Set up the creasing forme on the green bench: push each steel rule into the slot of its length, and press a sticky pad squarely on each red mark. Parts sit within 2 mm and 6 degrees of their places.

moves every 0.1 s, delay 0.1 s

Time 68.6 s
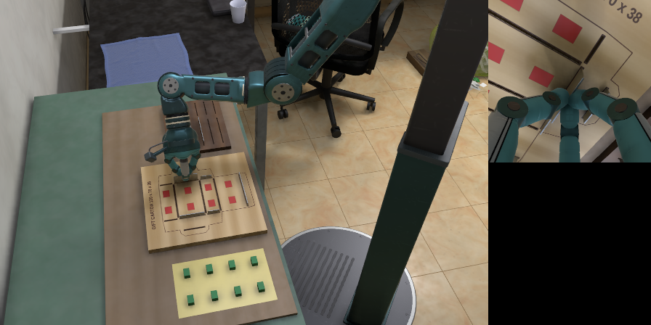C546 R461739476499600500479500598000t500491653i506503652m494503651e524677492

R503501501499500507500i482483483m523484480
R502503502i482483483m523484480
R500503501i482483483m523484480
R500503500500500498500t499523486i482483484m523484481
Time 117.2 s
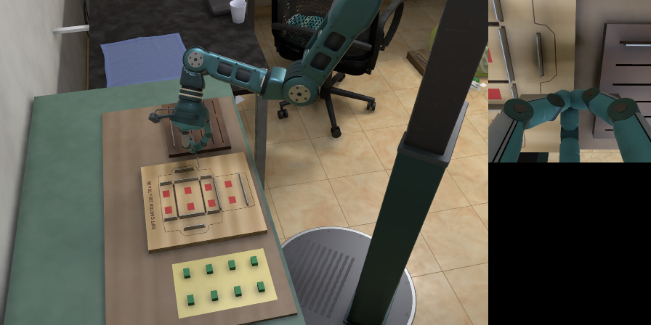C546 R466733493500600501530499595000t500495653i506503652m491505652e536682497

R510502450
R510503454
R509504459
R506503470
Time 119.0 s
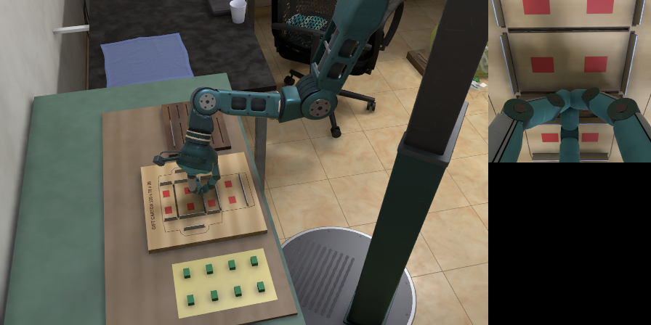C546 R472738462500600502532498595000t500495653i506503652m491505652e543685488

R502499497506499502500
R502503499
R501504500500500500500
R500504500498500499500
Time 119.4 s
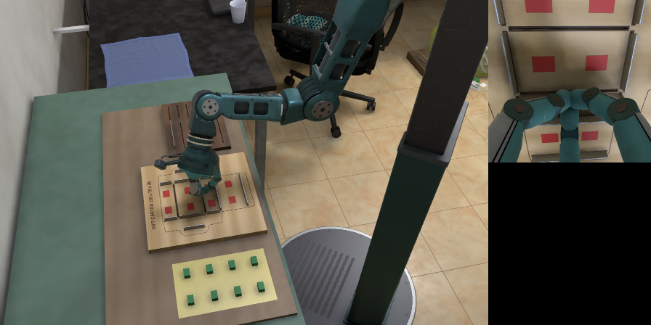C546 R472739462498600507531494595000t500495653i506503652m491505652e543685487

R500505501496500499500
R499505502494500499500
R500505502
R500505501498500499500
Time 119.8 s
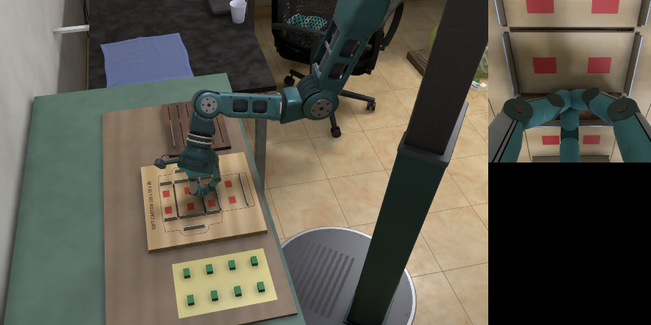C546 R472740462499600500531500595000t500495653i506503652m492505651e543685488

hold
Rm524486482
R501504501
R501500501
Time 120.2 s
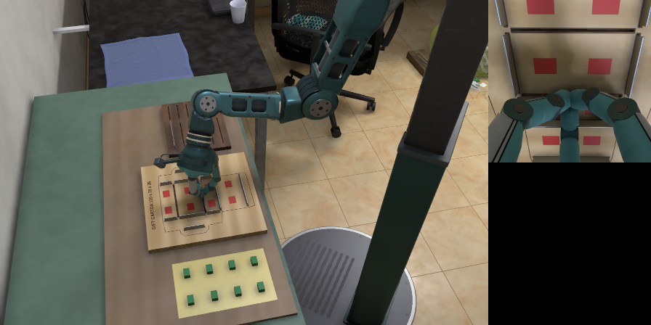C546 R472740462499600500531501595000t500495653i506503652m492505651e543685488

R501496501
R500495501
R499496500
hold
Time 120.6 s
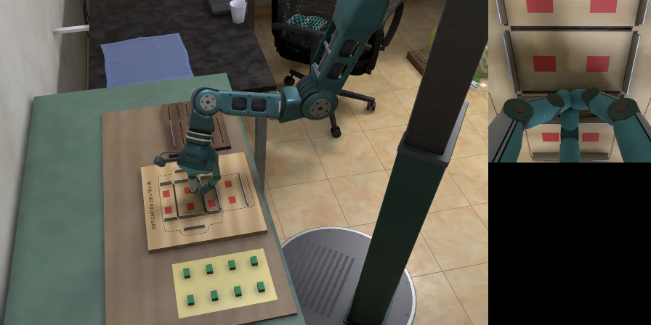C546 R472738462500600500531500595000t500495653i506503652m492505651e543685488

R500501500
hold
hold
hold
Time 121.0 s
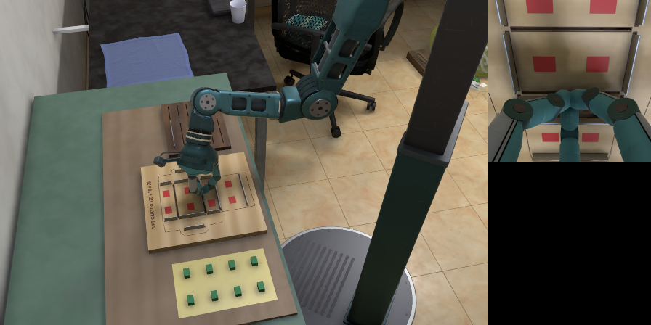C546 R472739462500600500531500595000t500495653i506503652m492505651e543685488

R500500500500499500500
R501501500500498500500
hold
hold
hold
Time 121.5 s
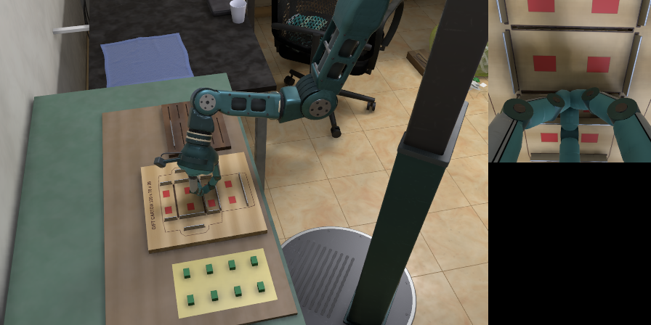C546 R472739462500600500529500596000t500495653i506503652m492505651e543685488

R500498500504500501500
R500497499507500501500
R501499499506500501500
R502502499
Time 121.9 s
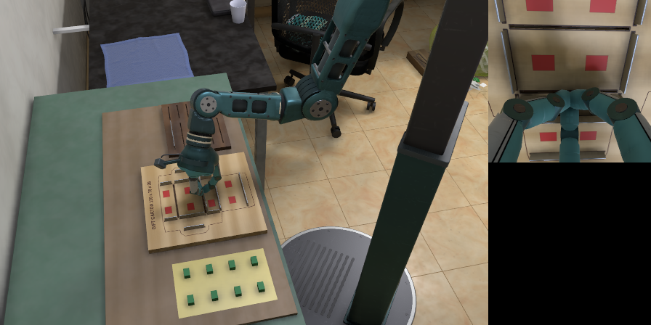C546 R472738462499600506529495596000t500495653i506503652m492505651e543685487

R502504499500500500500
R501504499498500500500
R499505501496500499500
R499506503494500498500
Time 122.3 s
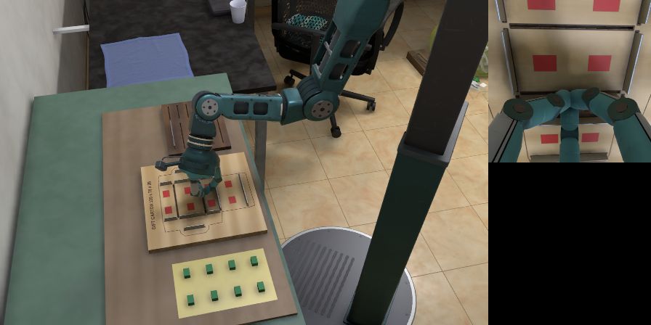C546 R473739461499600505529495596000t500495653i506503652m492505651e543685487

hold
hold
R501505501500500500500
hold
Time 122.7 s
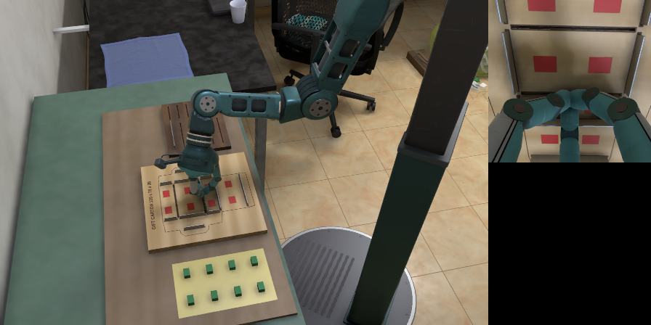C546 R472740462500600500529500596000t500495653i506503651m492505651e543685488

hold
R501500501
R501496501
R499495500
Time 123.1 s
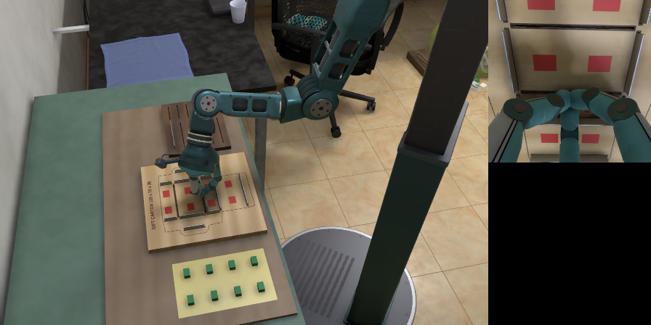C546 R473739462500600500529500596000t500495653i506503652m492505651e543685488

R498496500
R498499500
R499501500
hold
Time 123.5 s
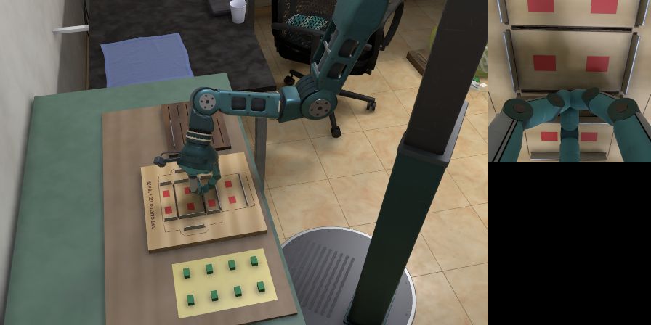C546 R472738462500600500529500596000t500495653i506503652m492505651e543685488

hold
R500500500
hold
hold
R500499499504500501500
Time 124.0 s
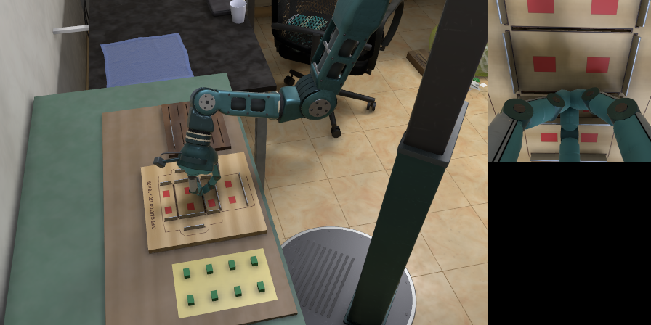C546 R472739462500600500529500596000t500495653i506503652m492505651e542685488

R500498498507500501500
R501499498505500501500
R502502499
R502504500
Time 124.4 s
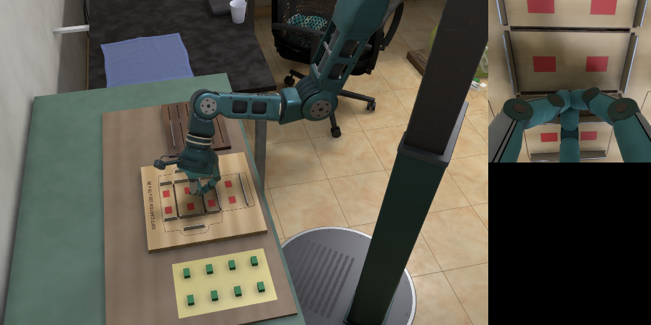C546 R472738461499600507529494595000t500495653i506503652m492505651e543685487

R500504500499500500500
R500505501496500499500
R499506502494500498500
R500505502495500499500
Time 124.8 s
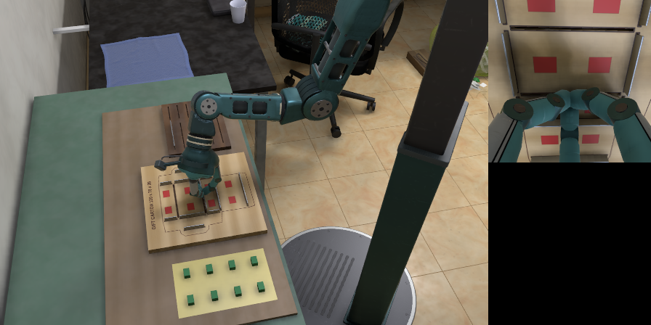C546 R472740461499600503529498596000t500495652i506503652m492505651e543685487

hold
hold
hold
R500500501
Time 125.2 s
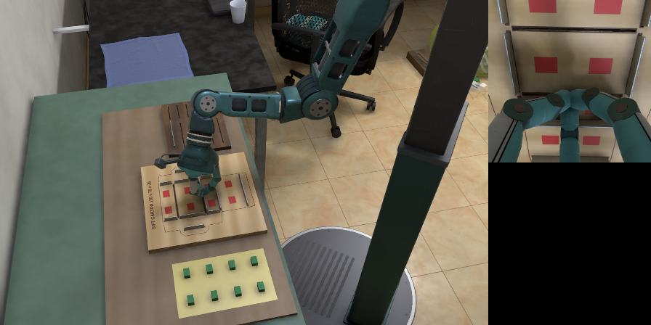C546 R472740461499600500529501596000t500495653i506503651m492505651e543685488

R501496501
R500495501
R499496500
R499499500
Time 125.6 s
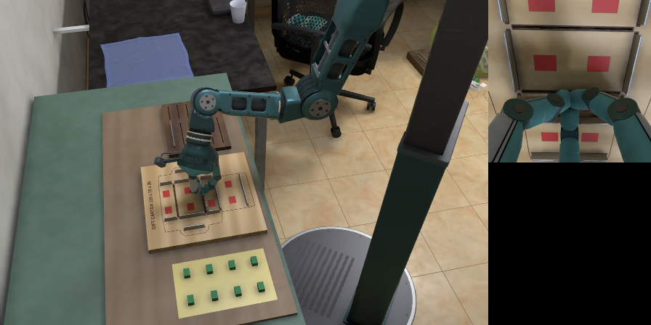C546 R472738462500600500529500596000t500495653i506503652m492505651e543685488

R500501500
hold
hold
hold
R500501500500501500500
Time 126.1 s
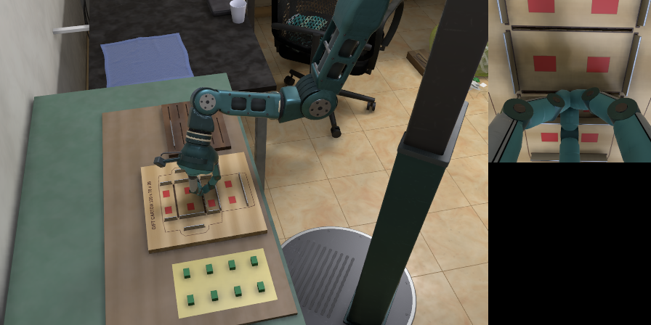C546 R472739462500600500529500596000t500495653i506503652m492505651e543685488

R500501500500502499500
R500501500500502499500
hold
hold
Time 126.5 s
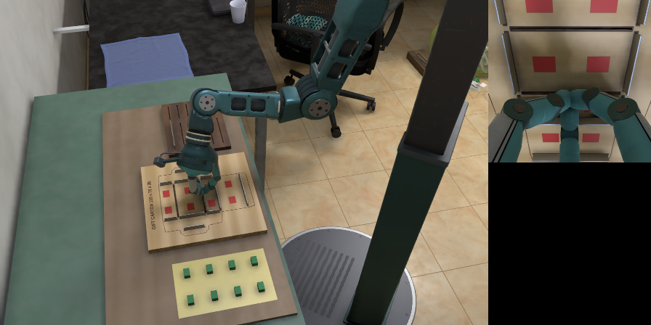C546 R472739462501600500531500595000t500495653i506503652m492505651e542685488

hold
R500498499504500501500
R500496498507501502500
R501498498506501502500
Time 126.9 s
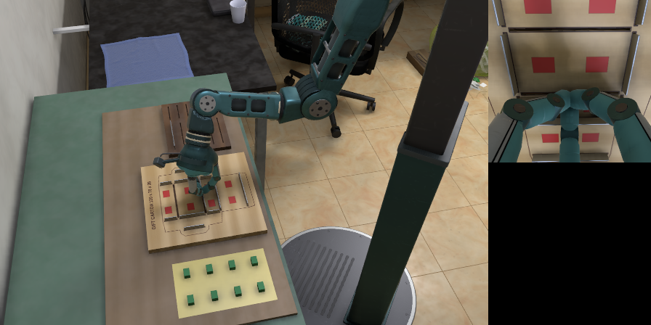C546 R472738462499600505532496595000t500495653i506503652m492505651e543685487

R502502499
R501504499500500500500
R500504499498500500500
R499505500496500499500
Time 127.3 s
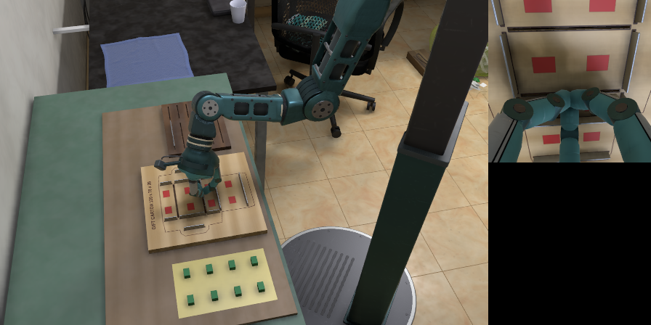C546 R472739461499600507532494595000t500495653i506503652m492505651e543685487

R500507502494500498500
hold
R501506501498500499500
hold
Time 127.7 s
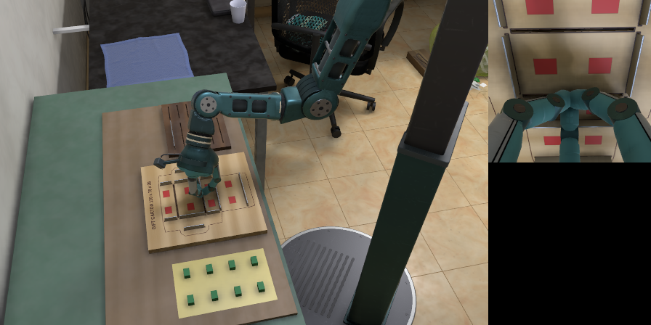C546 R472740461500600500532500595000t500495652i506503651m492505651e543685488

hold
R501501501
R501496501
R500495501
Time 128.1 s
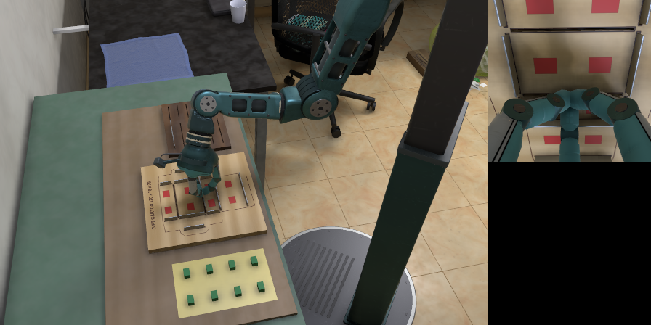C546 R472739461500600500532500595000t500495653i506503651m492505651e543685488

R498496501
R499499501
R500501501
hold
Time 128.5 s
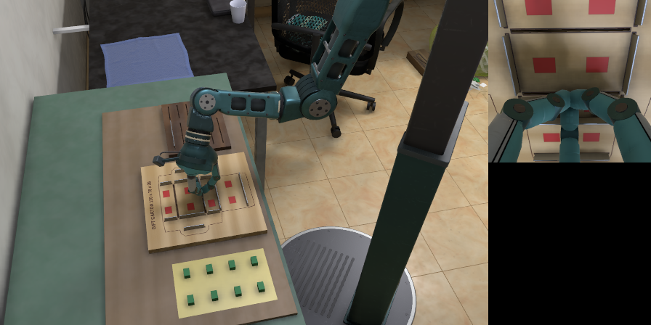C546 R472738462500600500532500595000t500495653i506503651m492505651e543685488

R500501500
hold
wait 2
R499500501500501500500
R499500501500502500500
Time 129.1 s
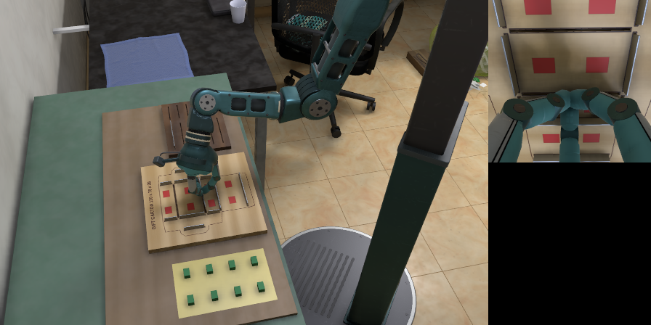C546 R472739462500600500532500595000t500495653i506503651m492505651e543685488

R499500501
hold
hold
R500501500500501501500
R500501499500502501500
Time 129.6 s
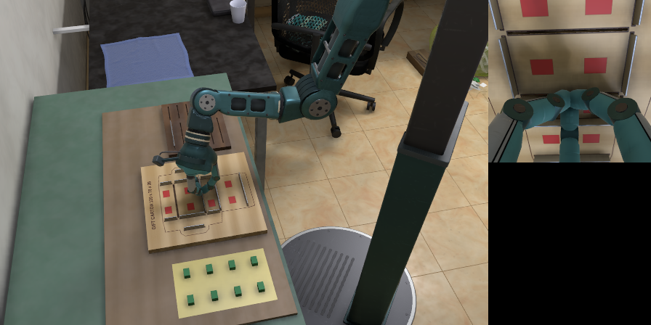C546 R471739462500600500534500594000t500495653i506503651m492505651e543685488

hold
hold
hold
R500499500504499500500
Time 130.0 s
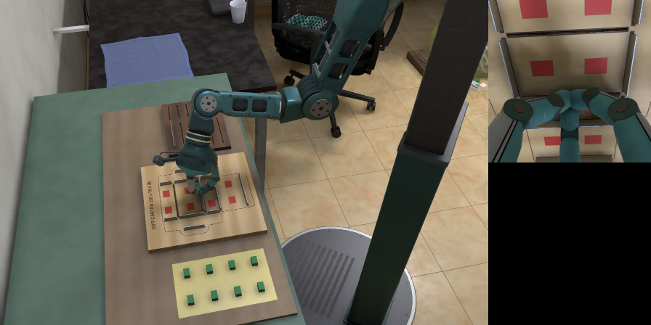C546 R471739462499600500536500593000t500495653i506503651m492505651e543685488

R500498500507499501500
R500499499506499501500
R502502500
R501504500500500500500
